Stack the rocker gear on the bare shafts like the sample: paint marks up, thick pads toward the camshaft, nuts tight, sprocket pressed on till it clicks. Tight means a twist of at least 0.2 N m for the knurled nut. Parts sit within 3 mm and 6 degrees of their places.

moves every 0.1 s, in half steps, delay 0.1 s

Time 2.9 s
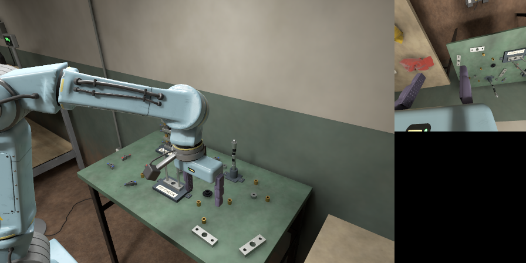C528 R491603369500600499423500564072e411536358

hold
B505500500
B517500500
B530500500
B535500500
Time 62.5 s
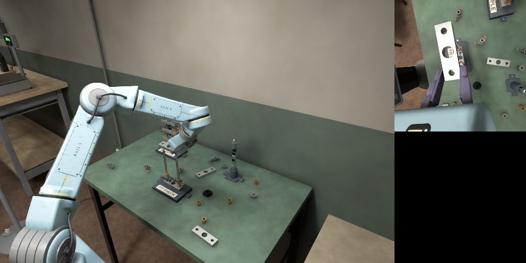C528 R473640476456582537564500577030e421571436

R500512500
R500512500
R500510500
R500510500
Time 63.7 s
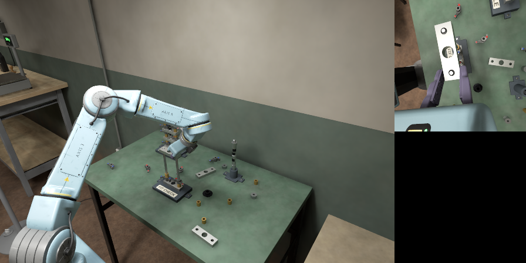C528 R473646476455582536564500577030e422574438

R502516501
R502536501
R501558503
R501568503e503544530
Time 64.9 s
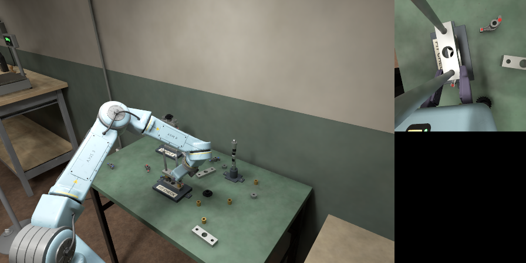C528 R473674476455582536564501577030e425591448

hold
R505500504501500498510
R506500507
hold
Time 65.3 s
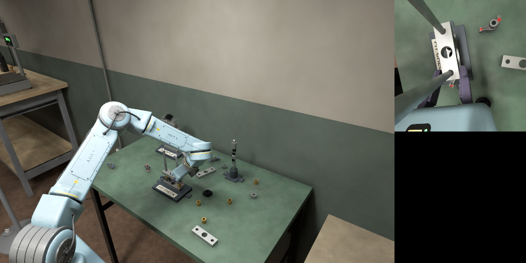C528 R473674477456582536564500577040e426591448

R503496499
R508484493
R520470485
R543460474500504500500
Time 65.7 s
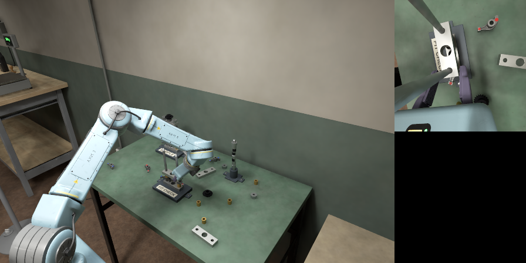C528 R475671475456582536564500577040e427589447

R568462463500510500500
R588484459500518500500e561506478
R602512462500524500500e573526481
R609528461500530500500e581536478
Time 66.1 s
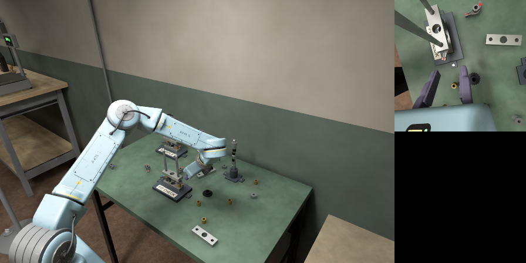C528 R493667467461582541573500569040e440590442

R610528459502532501500e579536473
R605530461500530500500
R604532463500528500500
R585536469500522500500
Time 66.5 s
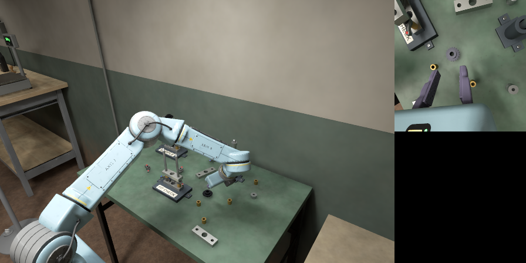C528 R517674458471582549586500551040e457598435

R564538477501516498500
R537538487501510498500
R516530494
R504518500
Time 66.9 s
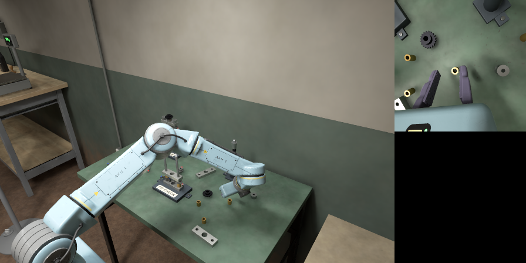C528 R526681455475582552590500544040e464605432

R503508499
hold
hold
R491514496500500500488
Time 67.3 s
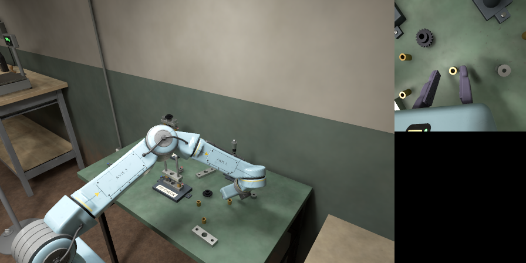C528 R526683455475582552590500544040e465606432

R486526493
R489532495
R496530498
R498526499
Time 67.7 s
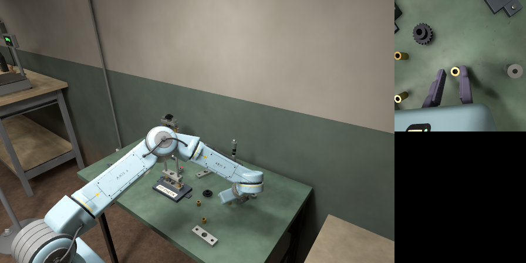C528 R524689454475582552590500544028e465609433

R500518500
R500508500
hold
hold
